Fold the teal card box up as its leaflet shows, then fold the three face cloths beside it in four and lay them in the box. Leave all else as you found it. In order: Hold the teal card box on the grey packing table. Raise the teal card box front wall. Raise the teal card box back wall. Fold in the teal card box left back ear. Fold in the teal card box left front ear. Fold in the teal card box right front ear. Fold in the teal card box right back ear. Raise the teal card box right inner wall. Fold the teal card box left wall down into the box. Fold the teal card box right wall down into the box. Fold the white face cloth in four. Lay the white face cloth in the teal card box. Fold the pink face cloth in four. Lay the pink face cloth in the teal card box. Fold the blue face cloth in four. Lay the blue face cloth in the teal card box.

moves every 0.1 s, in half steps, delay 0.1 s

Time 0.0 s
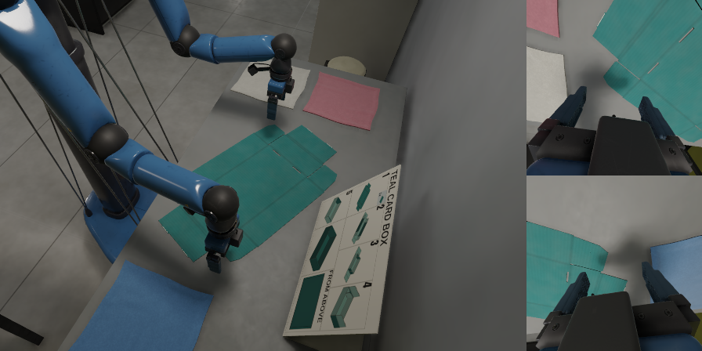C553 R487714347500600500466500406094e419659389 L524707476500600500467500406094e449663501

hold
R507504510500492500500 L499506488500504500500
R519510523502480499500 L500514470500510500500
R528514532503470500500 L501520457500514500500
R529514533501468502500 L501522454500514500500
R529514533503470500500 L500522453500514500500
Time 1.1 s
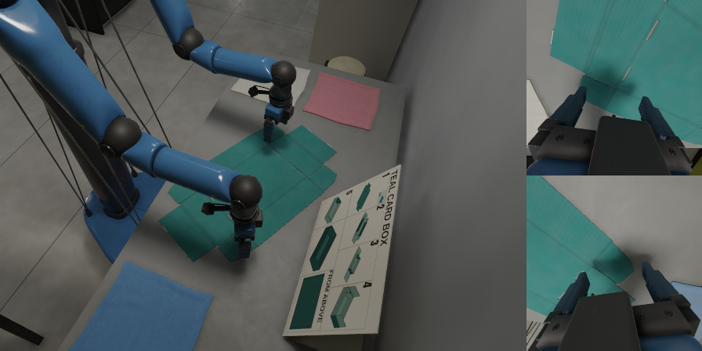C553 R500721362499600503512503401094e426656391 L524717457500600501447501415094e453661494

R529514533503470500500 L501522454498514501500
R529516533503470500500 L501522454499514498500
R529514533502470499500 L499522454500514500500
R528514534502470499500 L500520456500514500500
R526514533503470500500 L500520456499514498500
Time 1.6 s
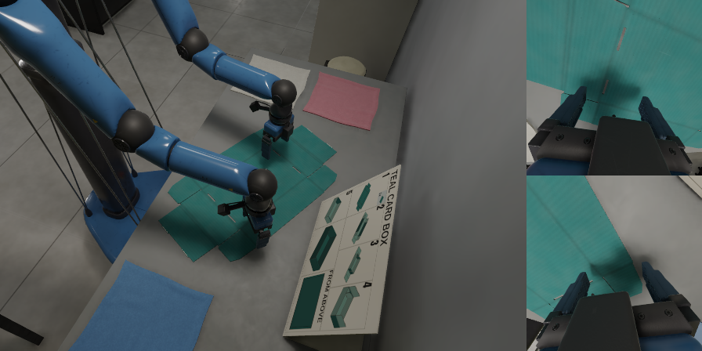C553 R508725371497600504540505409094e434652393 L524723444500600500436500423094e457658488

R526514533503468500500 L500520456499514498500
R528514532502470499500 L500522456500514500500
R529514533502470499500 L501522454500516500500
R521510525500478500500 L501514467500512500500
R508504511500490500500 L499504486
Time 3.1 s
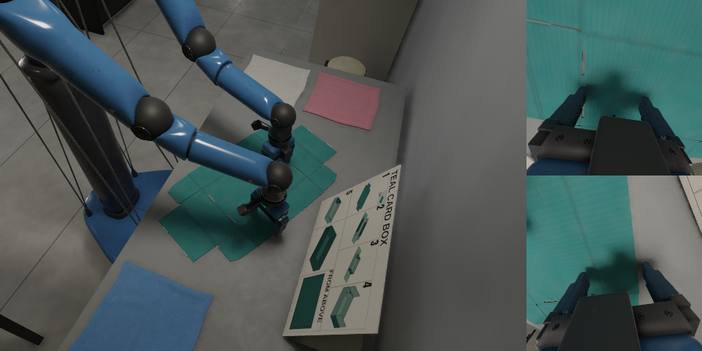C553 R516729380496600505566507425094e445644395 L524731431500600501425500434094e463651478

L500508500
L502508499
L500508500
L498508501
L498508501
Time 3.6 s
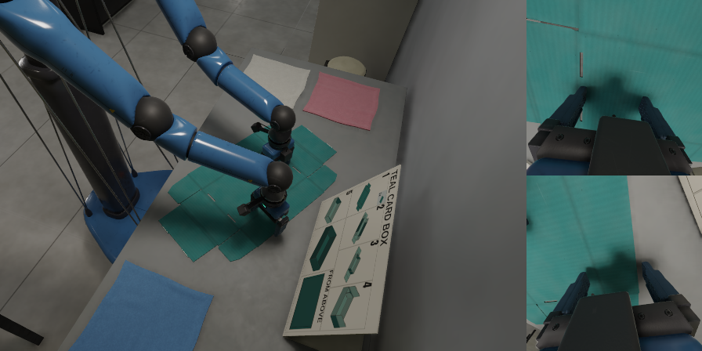C553 R516729380496600505566507425094e445644395 L524733431500600501425500434094e464651477

L500510500
L500500500
L500500500500500500500
hold
hold
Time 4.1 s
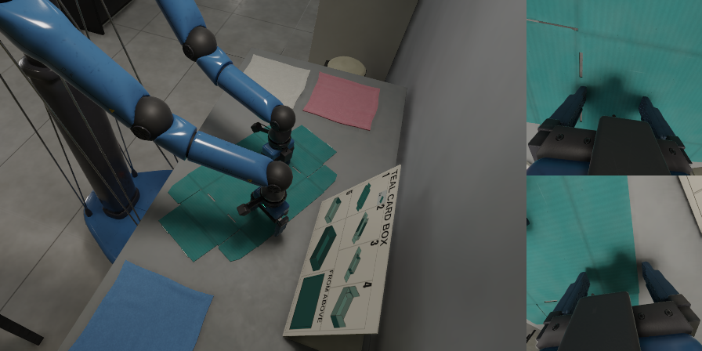C553 R516729380496600505566507425094e445644395 L524733431500600500425500434094e464650477

L498500501
hold
hold
L500504500
L500510500
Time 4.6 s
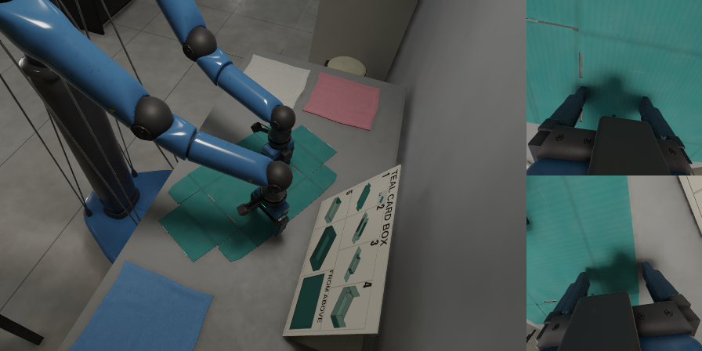C553 R516729380496600505566507425094e445644395 L524733431500600500425500434094e464651477

L500516500
L498518501
hold
hold
L498520501
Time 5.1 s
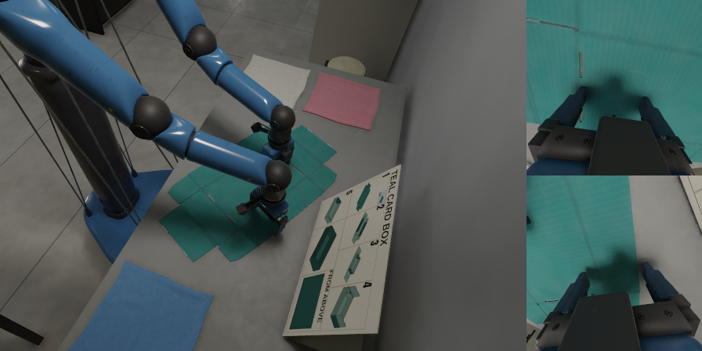C553 R516729380496600505566506425094e445644395 L524734431500600500425500434094e464650477

R502506499
R502510499
R504512499
R506512498
R504510499
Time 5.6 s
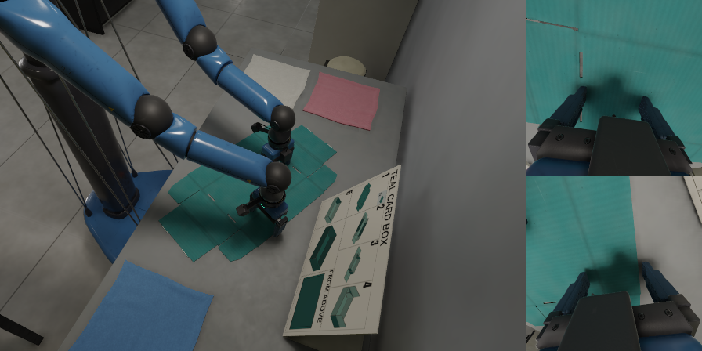C553 R516731380496600505566506425094e446643395 L524734431500600500425500434094e465650477

R503508498
R503508498
R503508498
R504506499
R504506499
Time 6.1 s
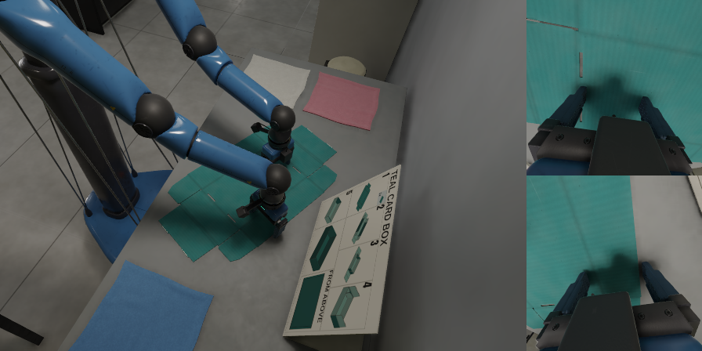C553 R516732380496600505566506425094e448642394 L524734431500600500425500434094e465650477

R504506499
R502508499
R502508499
R503508498
R503508498
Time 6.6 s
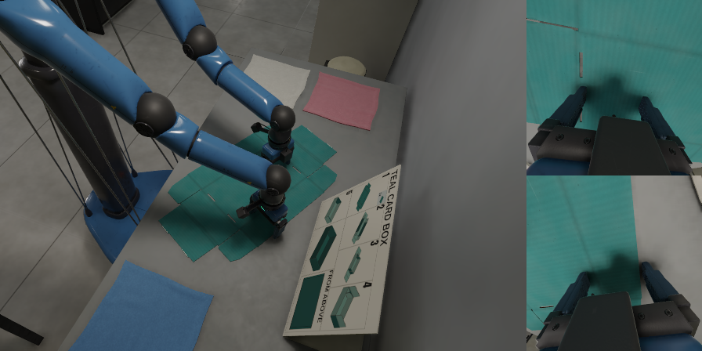C553 R516733380496600505566506425094e448641394 L524734431500600500425500434094e465650477

R503502498
hold
R504504499
hold
hold
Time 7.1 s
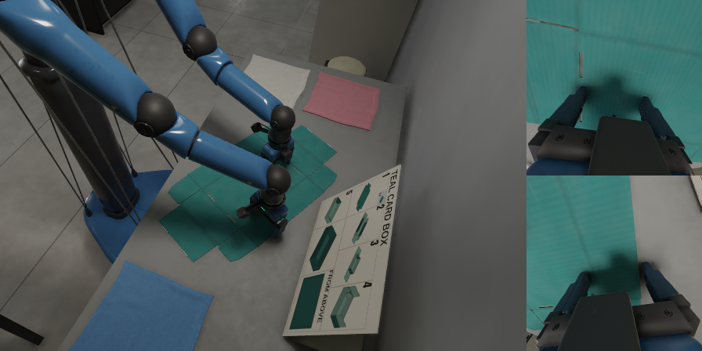C553 R516733380496600505566506425094e448641394 L524734431500600500425500434094e464650477

hold
L500522500
R501502502
L500520500
R501504502
hold
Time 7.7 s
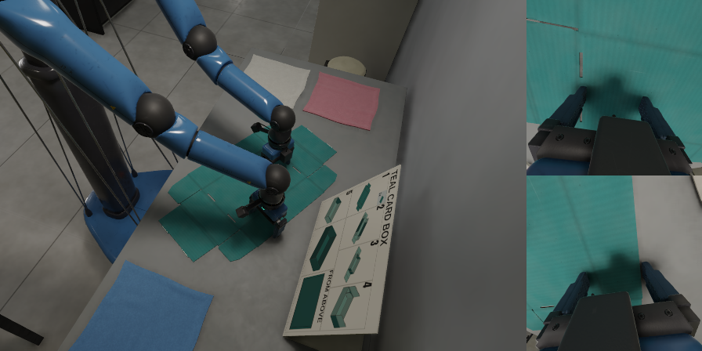C553 R515733381496600505566506425094e448641394 L524734431500600500425500434094e465650477

R500502500
R500502500
R501504502
R501504502
hold
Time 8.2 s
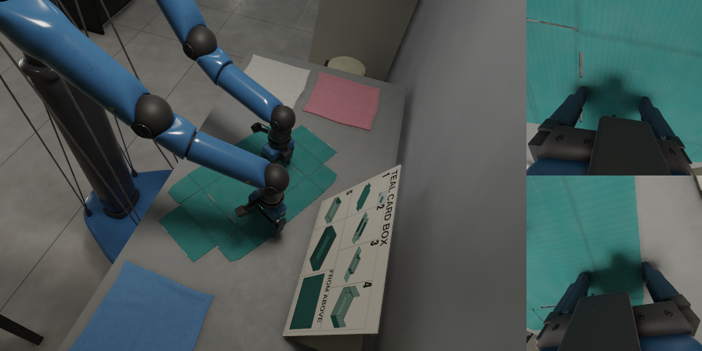C553 R515733381496600505566506425094e446643395 L524734431500600500425500434094e465650477

R500504503
R499504506
hold
R504502499
hold
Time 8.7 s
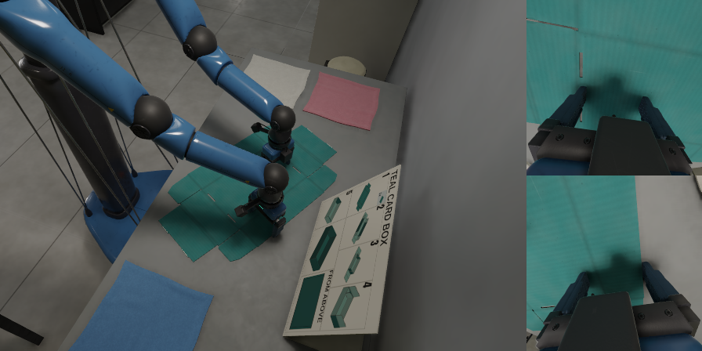C553 R515733381496600504566506425094e446644395 L524734431500600500425500434094e465650477

hold
R502504499
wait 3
R503502500
R501498502
R501494502
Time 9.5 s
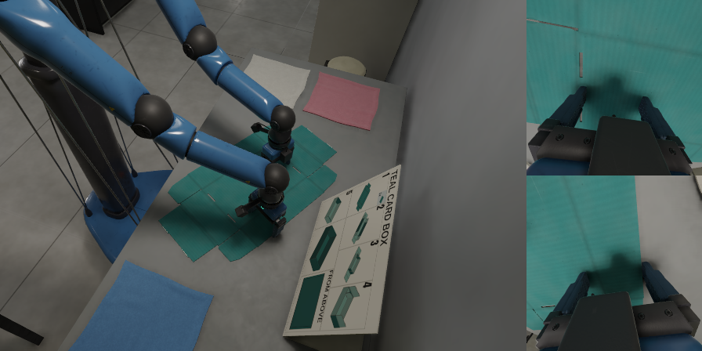C553 R515733381496600505566506425094e446643395 L524734431500600500425500434094e465650477

R500492503
R500488503
R500486503
R500484503
R500484503
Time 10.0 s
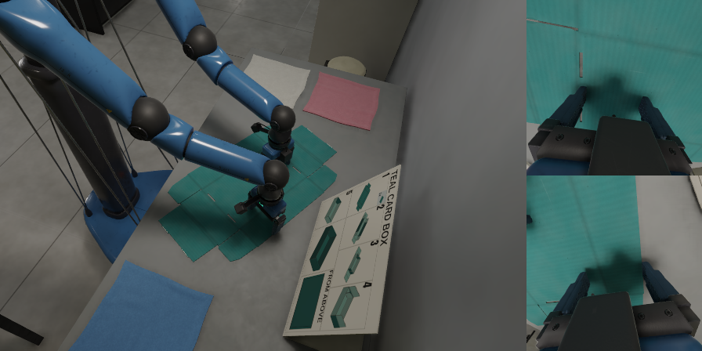C553 R514730382496600505566506425094e443646396 L524734431500600500425500434094e465650477

R501484504
R501484504
R498484504
R500490503
hold
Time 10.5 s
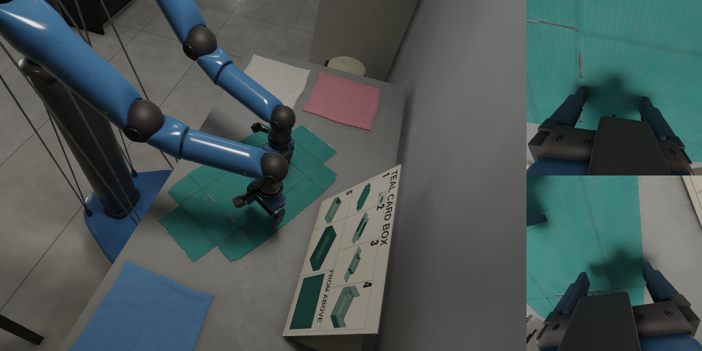C553 R513724383496600505566506425094e440649397 L524734431500600500425500434094e465650477

hold
hold
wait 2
R508506497
hold
hold
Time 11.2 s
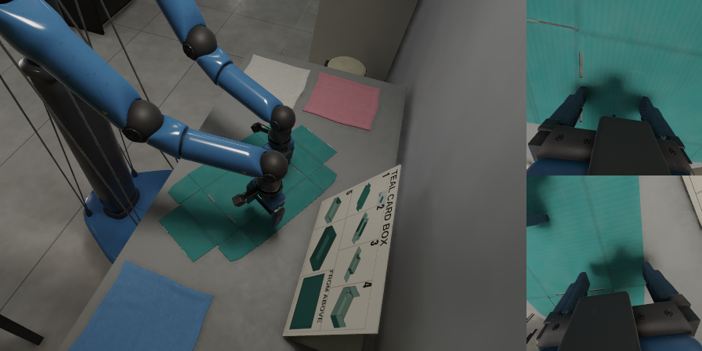C553 R513724383496600505566506425094e440649397 L524734431500600500425500434094e465650477

R505506496
R510514493
R515520489501500502500
R517526490
R517532490
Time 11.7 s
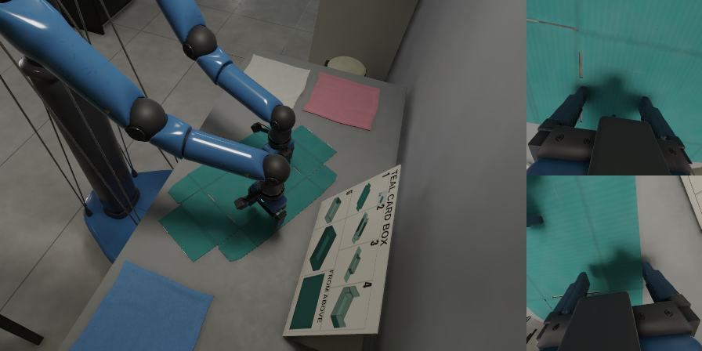C553 R515726382495600505566507425094e443646396 L524734431500600500425500434094e465650477

R514532492
R509526496
R504518499
R503512500
R503508500
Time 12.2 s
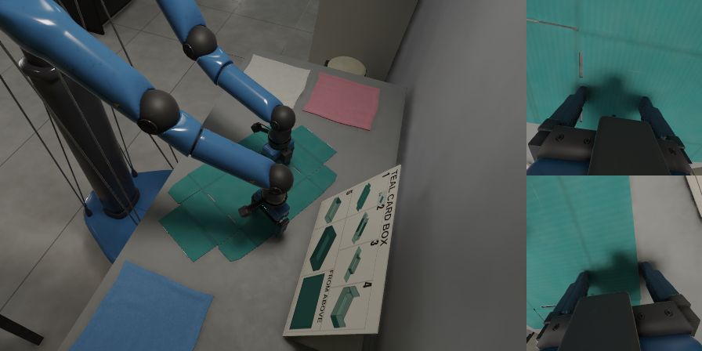C553 R517733381495600505566507425094e451638394 L524734431500600500425500434094e465650477

R501508502
R500508503
R498506507
R494506509
R494506509
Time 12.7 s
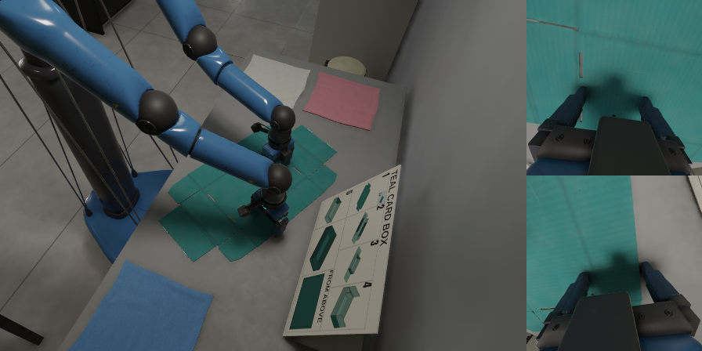C553 R516733381496600505566506425094e449640394 L524734431500600500425500434094e465650477

R496506505
hold
hold
R496504505
R496502505
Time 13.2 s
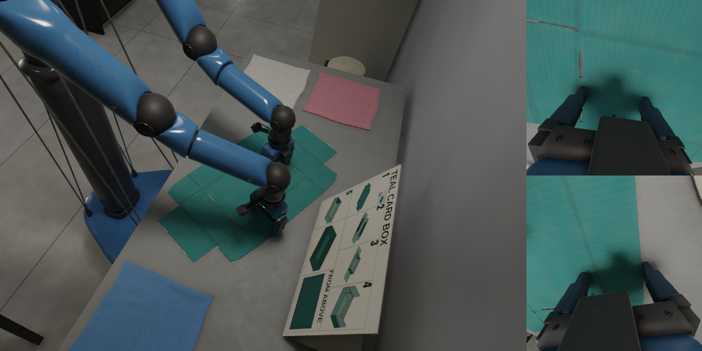C553 R516733382496600504566506425094e448642395 L524734431500600500425500434094e465650477

R496498505
R498496507
R498494507 L498518501
R498492507
R498490507
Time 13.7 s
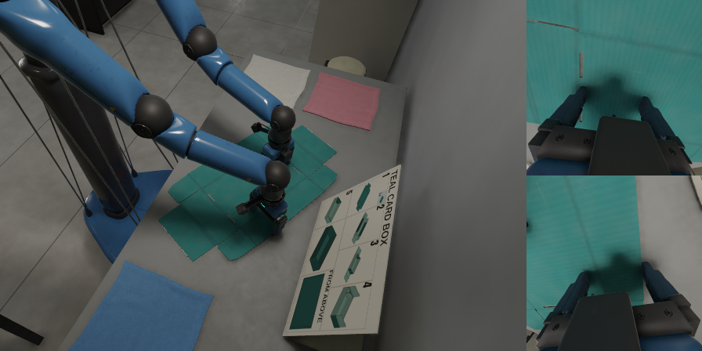C553 R515732382496600504566506425094e446644396 L524733431500600500425500434094e464650477

R498486507
R496486508
R494484509
R499484506
R500486503 L498520501
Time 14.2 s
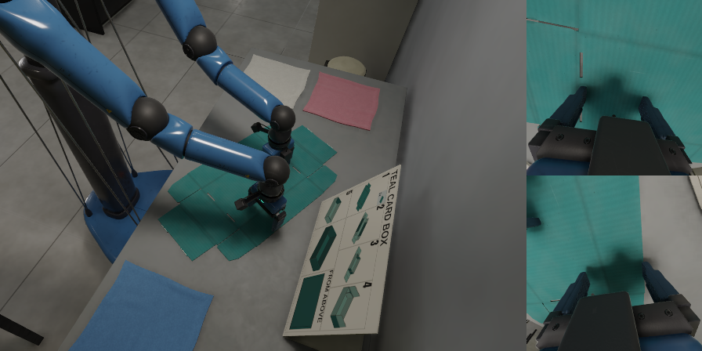C553 R514728384495600505566507425094e442647397 L524734431500600500425500434094e464650477

R500494500
R502500499
hold
hold
L498522501
L498526501
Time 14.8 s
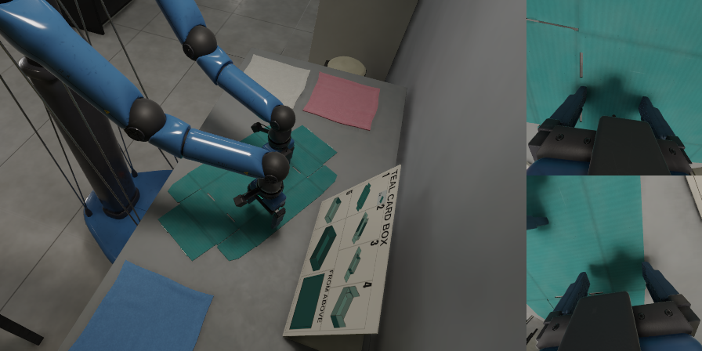C553 R514725384495600505566507425094e441648397 L524734431500600500425500434094e464650477

L498528501
L498530501
L498532501
hold
hold
R520514497500500500500
